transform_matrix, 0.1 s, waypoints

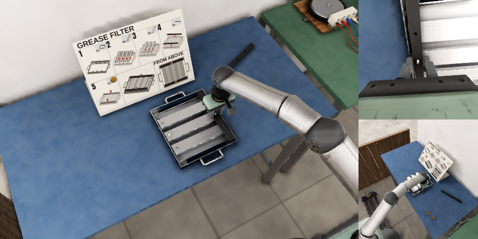R 703 205 40, 0 0 -100, -2 100 0, 29. Base. Camera 187 654 1113, 44 -25 -86, -44 -90 3
matrix: -1.000 -0.021 -0.004 0.703 -0.021 1.000 -0.003 0.205 0.004 -0.003 -1.000 0.040; gripper: 0.029
base: 0.000 0.000 0.000

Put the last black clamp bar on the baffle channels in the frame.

matrix: -0.995 0.100 0.025 0.712 0.101 0.995 0.021 0.196 -0.023 0.024 -0.999 0.071
base: 0.000 -0.001 0.000
